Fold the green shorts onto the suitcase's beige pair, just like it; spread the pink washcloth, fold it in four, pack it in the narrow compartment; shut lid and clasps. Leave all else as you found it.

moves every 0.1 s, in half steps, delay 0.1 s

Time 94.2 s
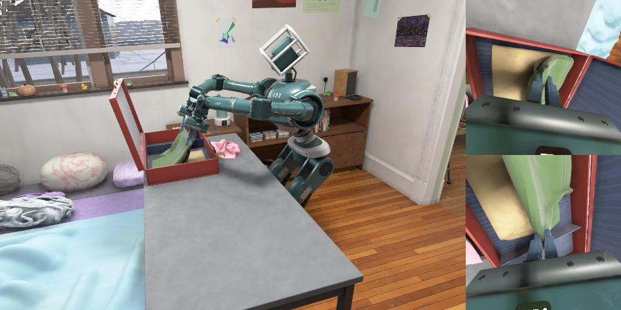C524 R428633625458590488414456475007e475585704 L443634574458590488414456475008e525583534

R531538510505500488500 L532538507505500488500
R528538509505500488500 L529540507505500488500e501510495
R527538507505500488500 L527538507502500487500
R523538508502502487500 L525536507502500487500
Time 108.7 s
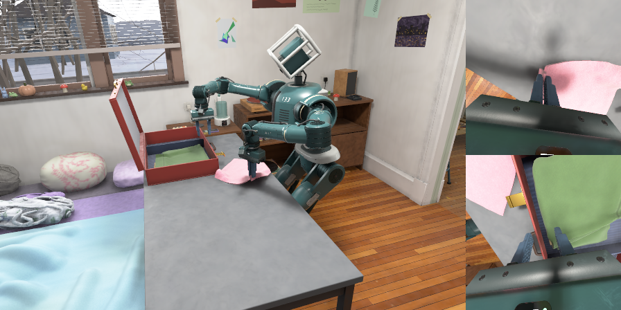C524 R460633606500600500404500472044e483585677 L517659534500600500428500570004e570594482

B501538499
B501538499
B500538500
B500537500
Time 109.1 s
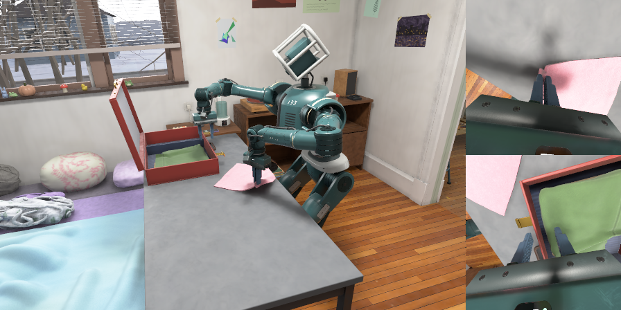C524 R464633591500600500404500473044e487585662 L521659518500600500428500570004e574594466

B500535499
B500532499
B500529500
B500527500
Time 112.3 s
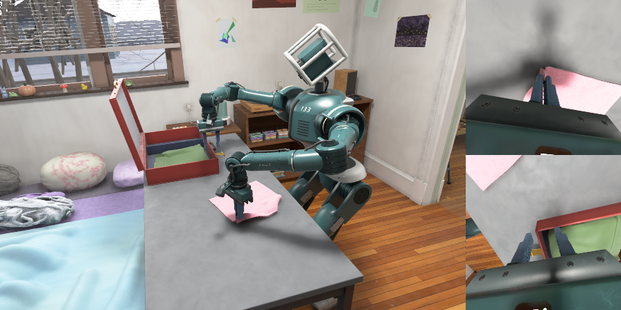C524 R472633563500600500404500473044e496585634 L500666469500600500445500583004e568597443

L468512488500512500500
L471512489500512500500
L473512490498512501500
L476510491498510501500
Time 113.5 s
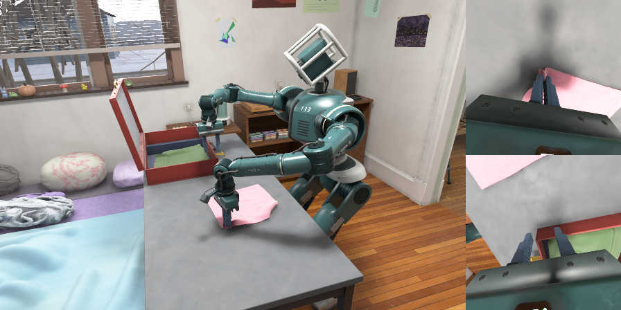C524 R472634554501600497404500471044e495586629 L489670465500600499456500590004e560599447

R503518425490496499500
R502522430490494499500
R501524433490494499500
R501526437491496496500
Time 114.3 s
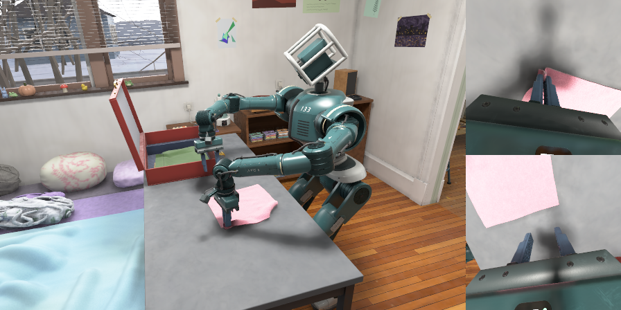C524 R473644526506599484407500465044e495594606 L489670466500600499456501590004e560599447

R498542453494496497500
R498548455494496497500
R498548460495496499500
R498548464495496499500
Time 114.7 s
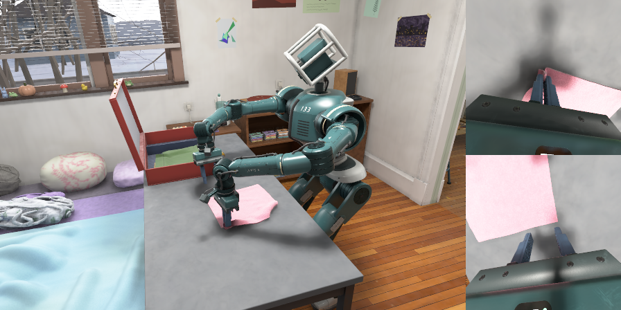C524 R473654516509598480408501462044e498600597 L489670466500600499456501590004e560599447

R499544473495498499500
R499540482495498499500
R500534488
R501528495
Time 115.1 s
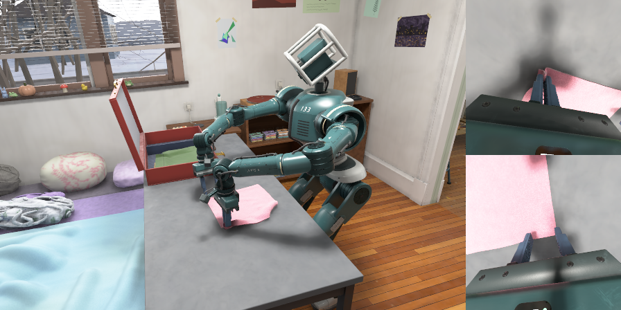C524 R473662511511597477408501460044e500606591 L489670466500600499456500590004e560599447

R501524497
R500520500
R500518500
R502514499
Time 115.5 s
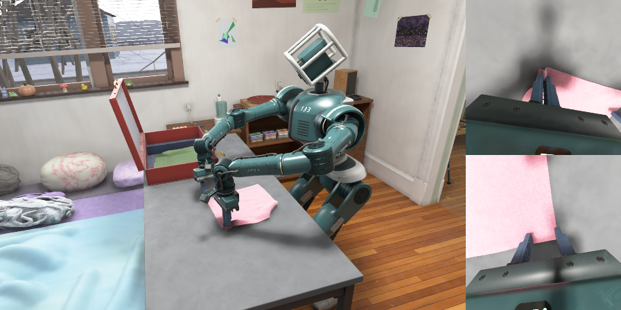C524 R473668511511597477408500460044e501608590 L489670466500600499456500590004e560599447

R501510497
R500508500
hold
R500504500
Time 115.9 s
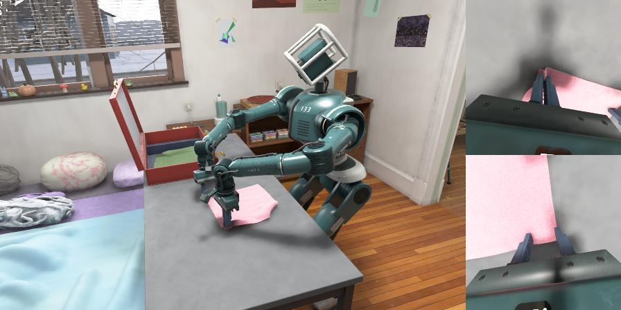C524 R473669510510597477408500460044e501610590 L490670466500600499456500590004e560599447

hold
hold
R501504502500500500493
R503504501500500500490
R504504502500500500490
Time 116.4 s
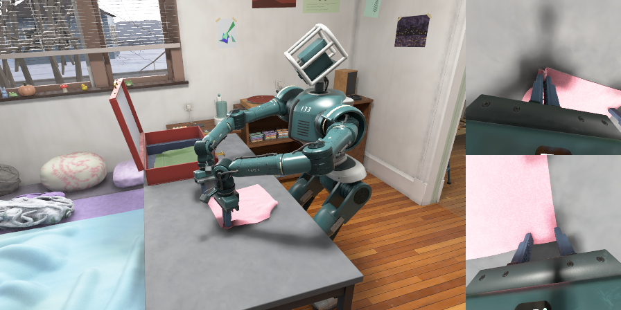C524 R473669510510597477408500460039e501610590 L490670466500600499456500590004e560599447

R504506502500500500490
R504506502
R504504502500500500494
hold
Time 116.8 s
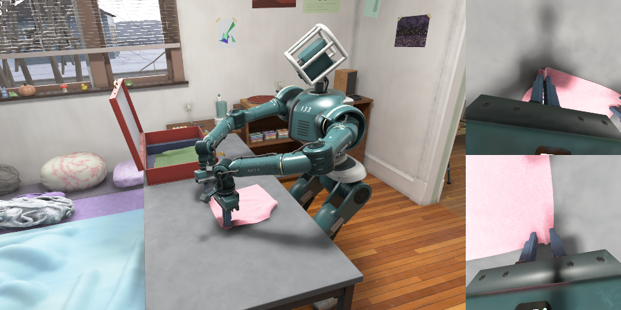C524 R474669511510597476409500460025e501610591 L490670466500600499456500590004e560599447

R502506503500500500494
hold
R502504503502500499493
R505504504502500499493
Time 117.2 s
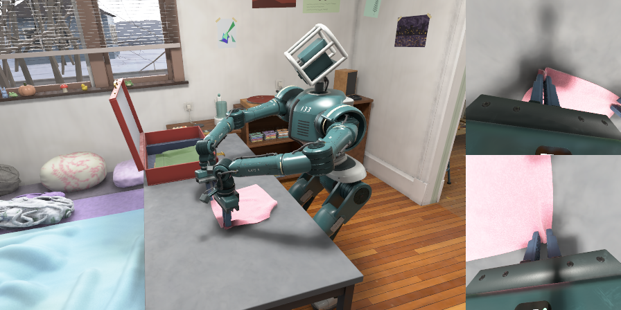C524 R474669511510597476409500459010e500610592 L490670466500600499456500590004e560599447

R506506503
hold
hold
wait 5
R502494503501502502500 L501486502501502502500
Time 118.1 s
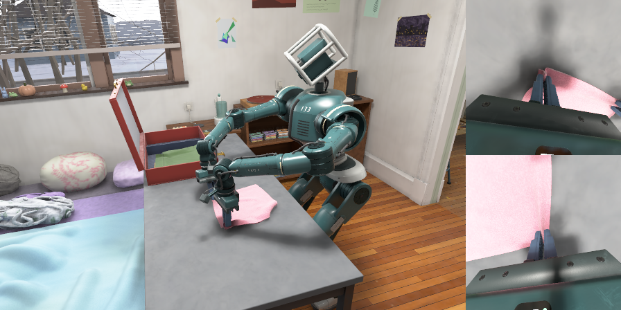C524 R475669511510597476409500459005e500610592 L490670466500600499456500590004e560599447

R506482506503502505500 L503472505499504503500
R508472509504502507500 L507464508499504505500
R510468510503504505500 L509462511499504505500e512480493
R513468511503504505500 L511462512500504504500e517474493
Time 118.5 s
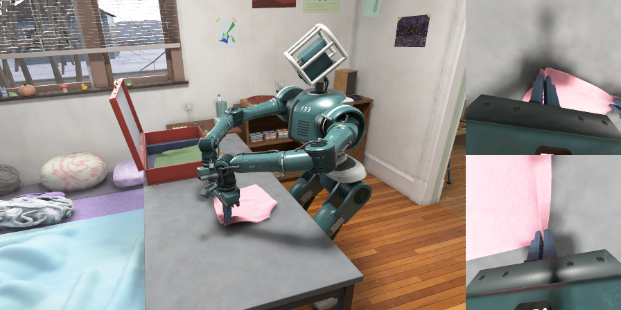C524 R476666512507597478408497460005e499607594 L490665467498600499457500590004e562597446

R514466513504504507500 L515460514498504504500e518478492
R518464515502504508500 L518458515497504506500
R523460517501504511500 L522454518498504508500
R529458523501504511500 L529454523498504508500
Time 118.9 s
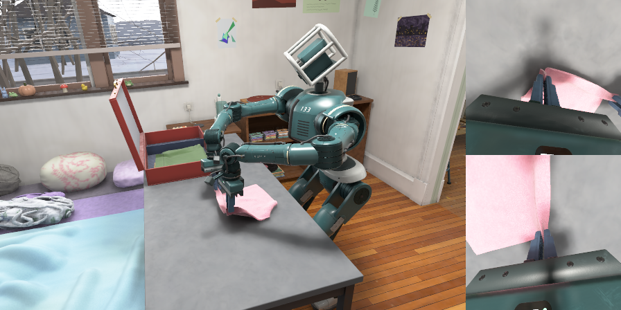C524 R479659515501598480407494463005e497602599 L493656469494600498459500591004e566593444

R535456526501504511500 L534450527496504509500
R540454530501504511500 L539450528496504509500
R544452533502504512500e498454529 L543448531498506508500
R547450533504504511500e501450527 L548448532498506508500
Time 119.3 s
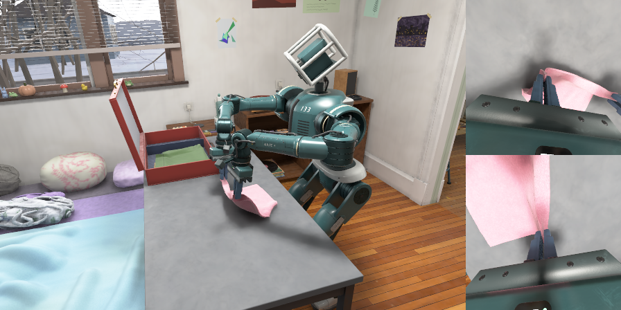C524 R487649520493598480407486466005e495594606 L500646475486599495462499592004e573590442

R549450534503504510500 L549448534496504509500
R550450536501504511500 L550448536496504509500
R550450536501504511500 L550450536498504508500
R551452533501504511500 L551450533498504508500e529476498
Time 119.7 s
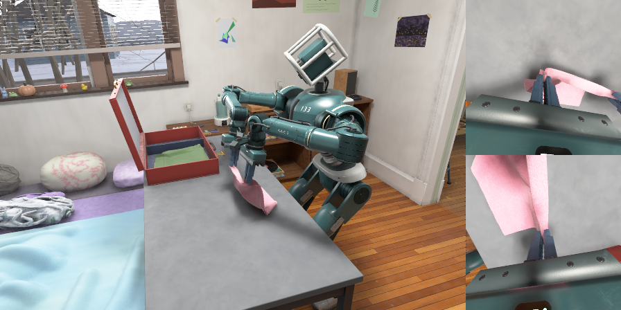C524 R497639528483597482408478469005e496584612 L510634483479598493465499594004e580586440

R548454532504504511500 L548452532496504509500e524478498
R548456532504504511500 L548454532496504509500e521482500
R547456531501504511500 L547456531496504509500
R546456532501504511500 L547454531496504509500
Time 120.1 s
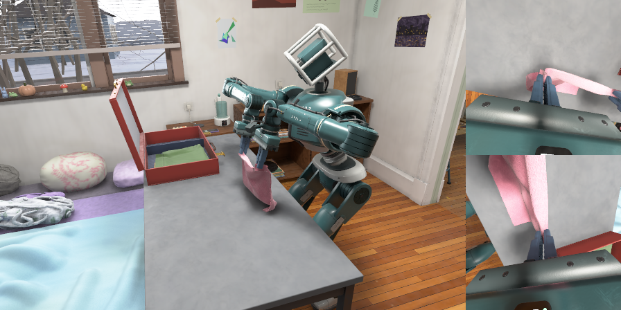C524 R506630534476596484409472470005e498575615 L519625489473596492467499594004e586582439

R546456532501504511500 L547456531496504509500
R548458532502504512500 L547458531496504509500
R550458531502504512500 L550458531496504509500
R550460531503504510500 L550458531495504507500
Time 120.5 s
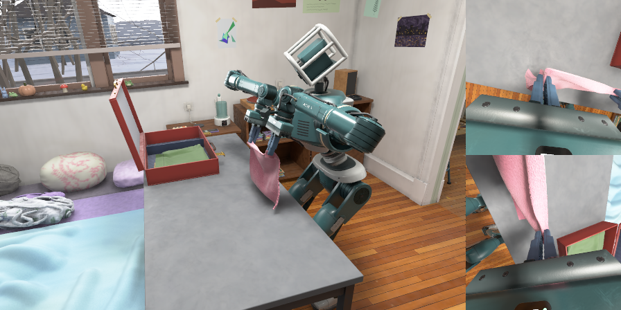C524 R518619542466593486411463473005e502567616 L531614497465593490470499595004e589578440

R546464529503504510500 L546462529497504506500
R529476518 L529478518498502504500
hold
L498500501
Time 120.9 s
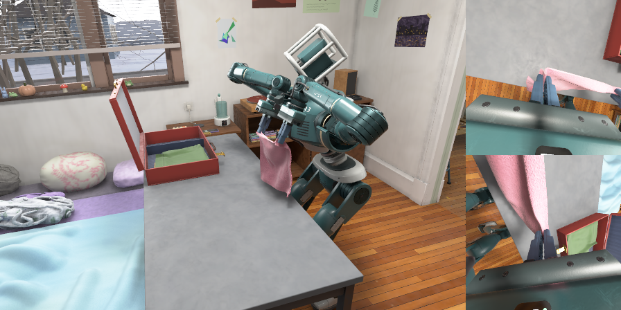C524 R527612548459591488413458475005e506559615 L540607502460591488472500596004e590573441

hold
hold
hold
hold
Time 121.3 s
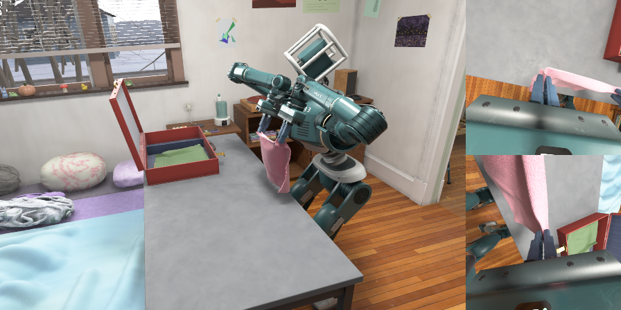C524 R527612548460591488413458475005e506559616 L540606503460591488472500596004e590573442

hold
hold
hold
hold
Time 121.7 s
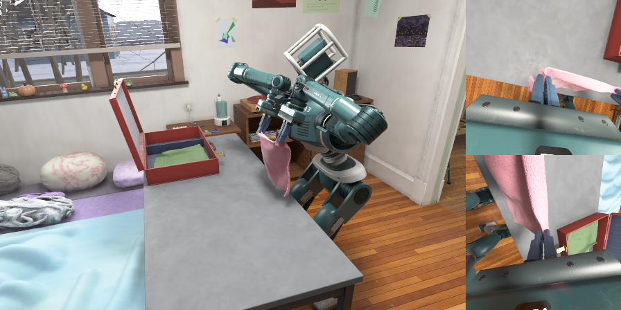C524 R527612548460591488413458475005e506559616 L540607503460591488472500596004e590573442

hold
hold
hold
hold
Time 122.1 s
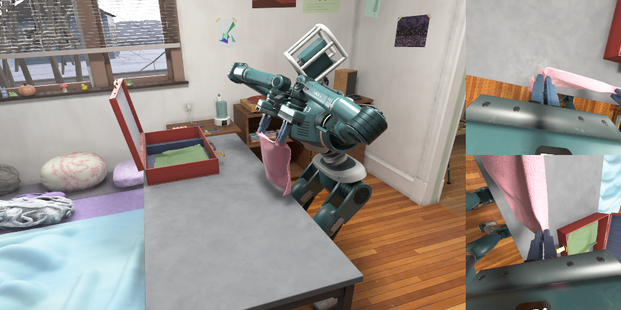C524 R527612547460591488413458475005e506559616 L540607503460591488472500596004e590573442

hold
hold
hold
hold
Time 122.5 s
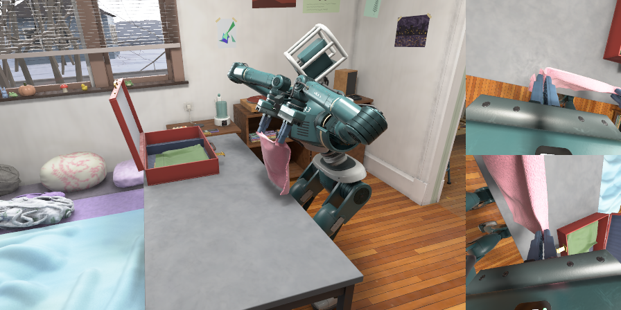C524 R527612547460591488413458475005e506559616 L540607503460591488472500596004e590573442

hold
hold
hold
hold
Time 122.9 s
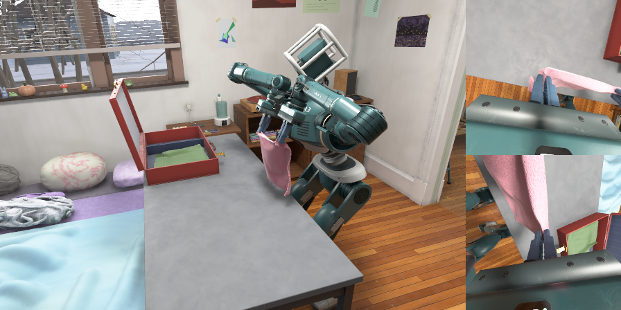C524 R527612547460591488413458475005e506559616 L540607503460591488472500596004e590573442

hold
hold
hold
hold
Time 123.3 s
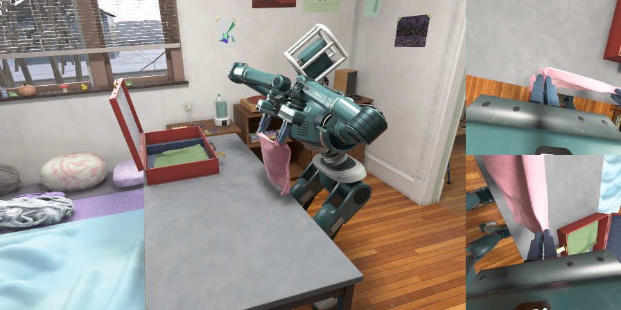C524 R527612547460591488413458475005e506559616 L540607503460591488472500596004e590573442

hold
hold
hold
hold
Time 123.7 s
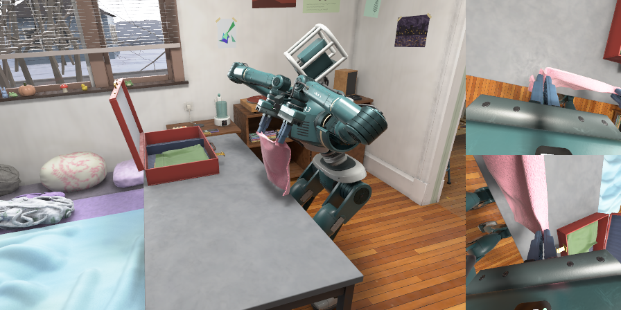C524 R527612547460591488413458475005e506559616 L540607503460591488472500596004e590573442

hold
hold
hold
hold
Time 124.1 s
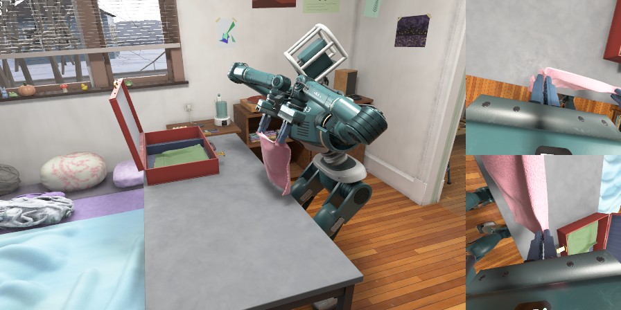C524 R527612547460591488413458475005e506559616 L540607503460591488472500596004e590573442

hold
B497500500
B486500500
B471500500
R505498501 B459500500
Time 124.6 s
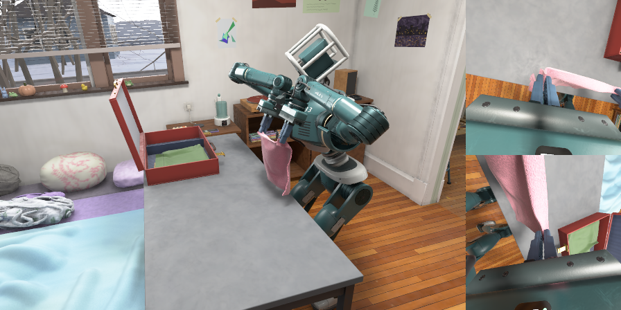C524 R530612548460591489413459475005e508559616 L543607503460591488472500596004e592573442

R505498501499500503500 B457499500
B466499500
B483500500
L496502498500502500500
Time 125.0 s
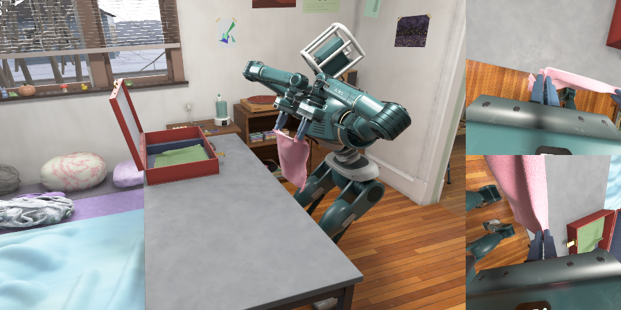C524 R545612553459590488413457475005e524559621 L558606508460591488472500596004e608573447

hold
hold
hold
hold
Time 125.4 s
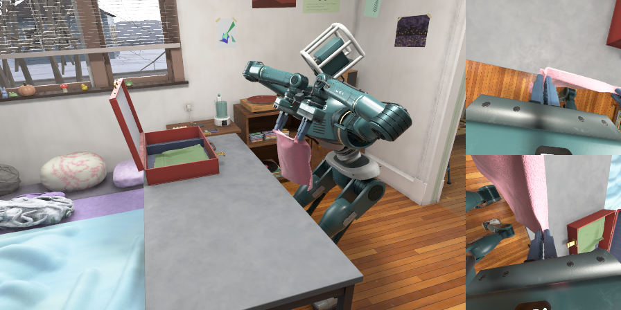C524 R546612553459590488413457475005e525559621 L559607508460591488472500596004e609573447

hold
hold
hold
hold
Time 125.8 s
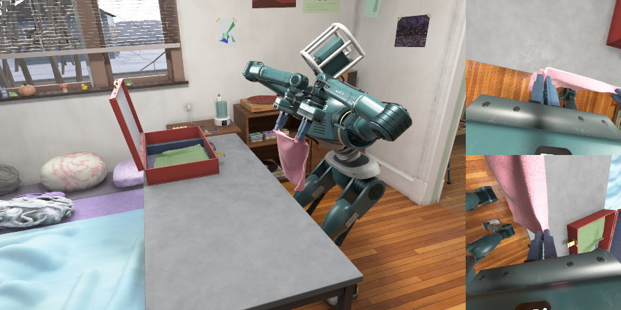C524 R546612553459590488413457475005e525559621 L559607508460591488472500596004e609573447

hold
hold
hold
hold
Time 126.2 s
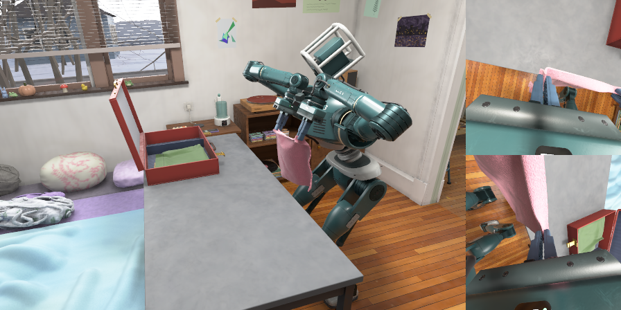C524 R546612553459590488413457475005e525559621 L559607508460591488472500596004e609573447

hold
hold
hold
hold
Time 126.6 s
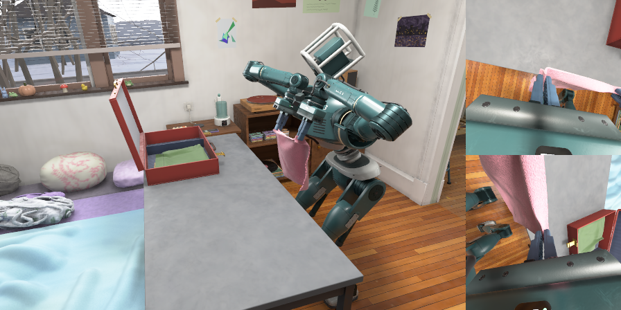C524 R546612553459590488413457475005e525559621 L559607508460591488472500596004e609573447

hold
hold
hold
hold
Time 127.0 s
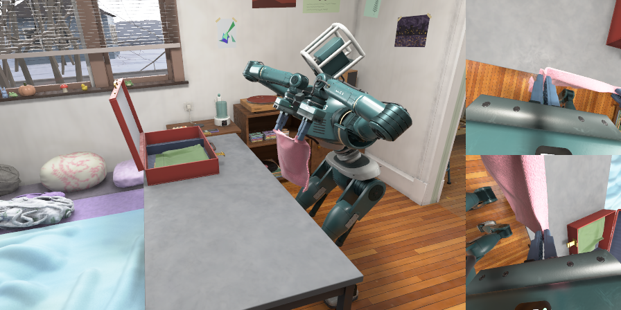C524 R546612553459590488413457475005e525559621 L559607508460591488472500596004e609573447

hold
hold
hold
hold
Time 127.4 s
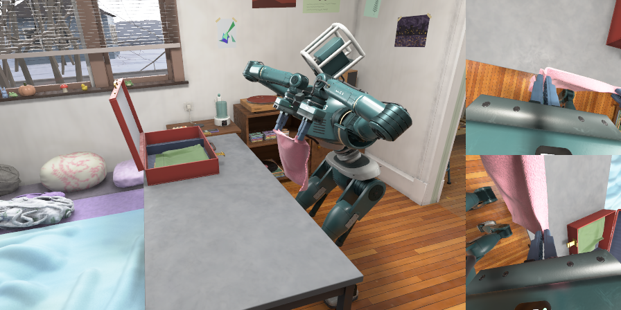C524 R546612553459590488413457475005e525559621 L559607508460591488472500596004e609573447

hold
hold
hold
hold
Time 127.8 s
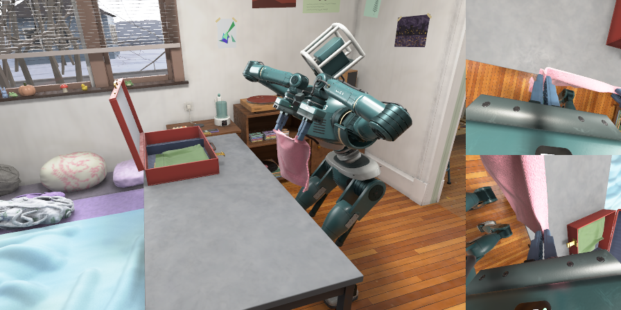C524 R546612553459590488413457475005e525559621 L559607508460591488472500596004e609573447

hold
hold
hold
hold
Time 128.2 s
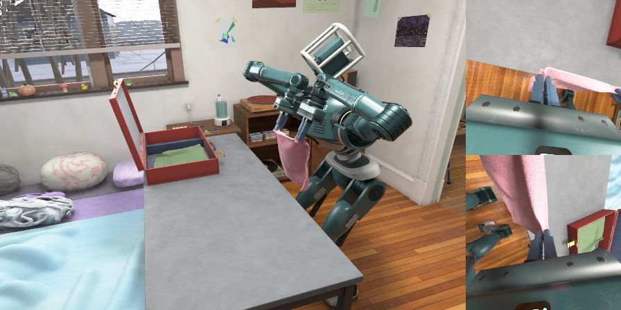C524 R546612553459590488413457475005e525559621 L559607508460591488472500596004e609573447

hold
R500520504503500489500 L500520504503500489500
R501540506505500481500 L501540506505500481500
R498552508507500475500 L498550508507500475500
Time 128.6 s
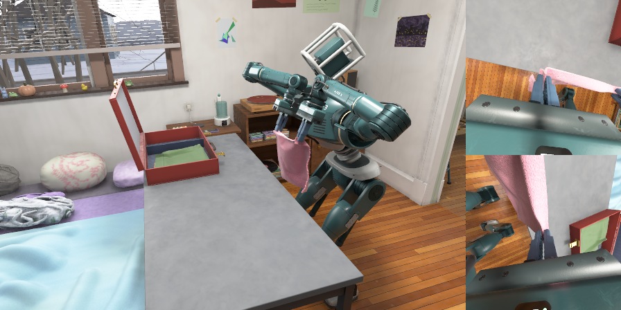C524 R546615554464593490411462474005e524560621 L559609508464593489472500596004e608573447

R499550507507500475500 L499550510507500475500
R500550509507500475500 L499550510507500475500
R498552508507500475500 L498550508508500477500
R495552507505500481500 L494552506506502483500
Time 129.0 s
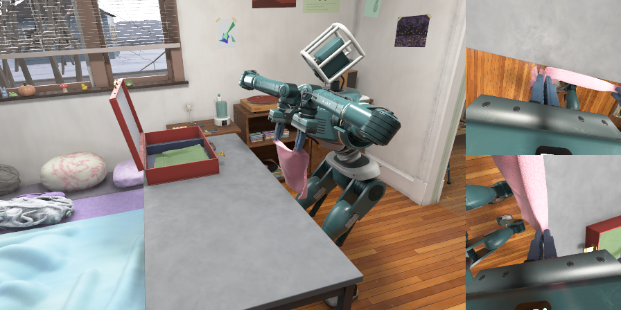C524 R546626555481598494406480473005e519570623 L558620510481598494472500596004e602577447

R495554507504500486500 L490554506504502486500e480514502
R492552507503500489500 L484552504503500489500
R490550506503500489500 L479548503503500489500
R485542502502500492500 L473544501
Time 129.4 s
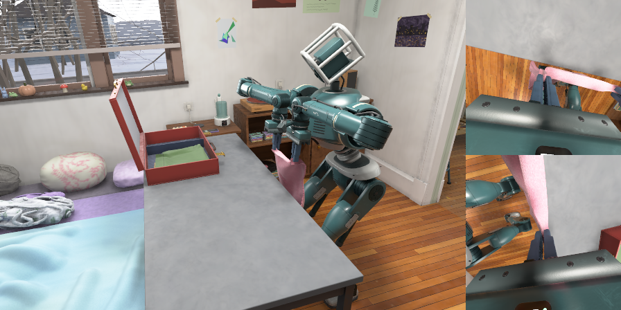C524 R544637557491600497404491472005e515579625 L556631511492600497472500596004e597580447

R482538501 L469540499501500497500
R476534498 L466536496
R469530494500500500500 L461536492502502499500
R462530494501500497500 L456534491
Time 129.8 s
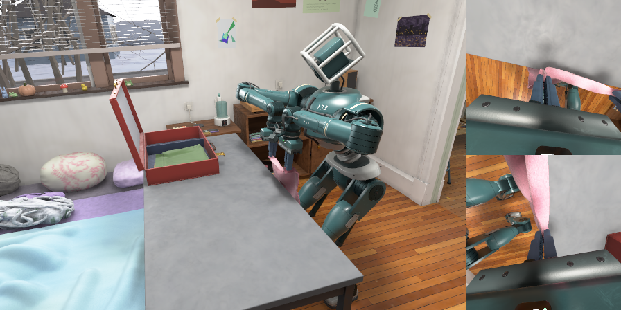C524 R539645556494600498404494472005e514585626 L549640511494600498472500596004e592584448

R459528493 L453532490
R456526491 L450530489499500498500
R455524489 L447528488e474508510
R452522488499500498500 L447526488502500499500e476504511
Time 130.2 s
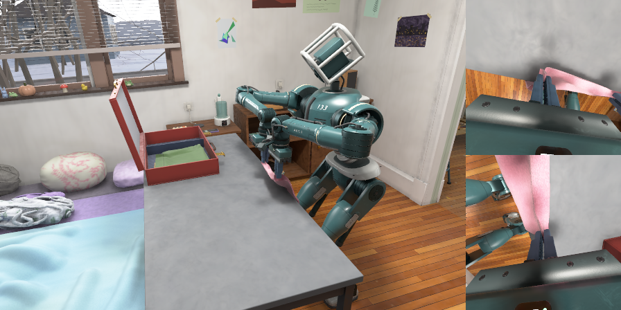C524 R530651554495600499404495472005e513589627 L539647508496600498472500596004e587588450

R450522489501500497500 L447526488
R452520488 L447526488
R455520489 L449524487499500498500
R455518489500500500500 L450520489
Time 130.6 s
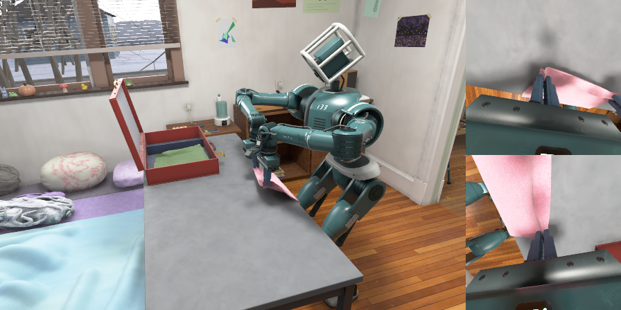C524 R520656552497600499404497472005e512593627 L527653505496600499472500596004e582590452

R453516490 L451520491
R453514490501500497500 L450520489502500499500
R453514490 L448518490
R450514489 L447516491
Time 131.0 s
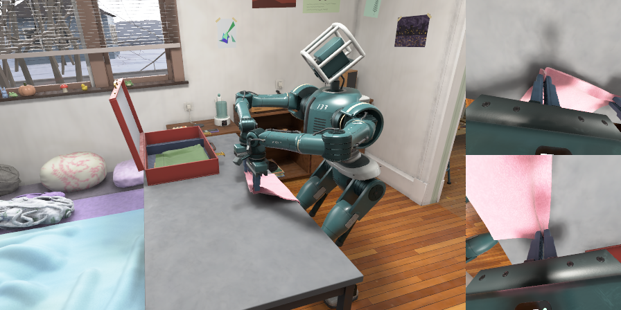C524 R510659550498600499404498472005e512596625 L517657503498600499472500596004e576593456

R448514490500500500500 L448516490e470504524
R448512490 L447518488500502500500
R450512489499500498500 L447516488502502499500
R450512489 L450516489501500497500
